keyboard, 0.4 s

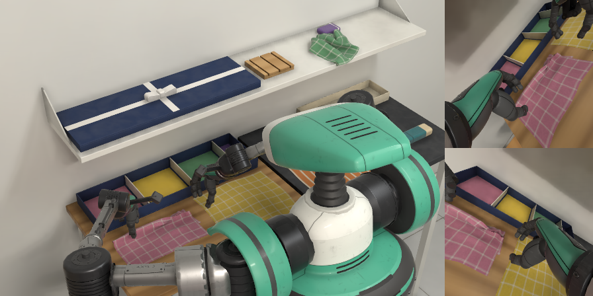R -55 1274 1450, -14 99 -10, -55 1 83, 40, tips 15 19 124, 24 74 125, 6 74 125, -10 40 66, -21 39 59. L -241 1275 1335, 9 100 2, 12 1 -99, 40, tips 15 -20 124, 24 -74 125, 6 -75 125, -10 -40 66, -21 -39 60. Base. Camera 2119, 0 60 80, 100 0 0

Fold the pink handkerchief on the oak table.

R> a73 r3 s30 k2 j3 L> a24 r2 s5 k1 q21 l2
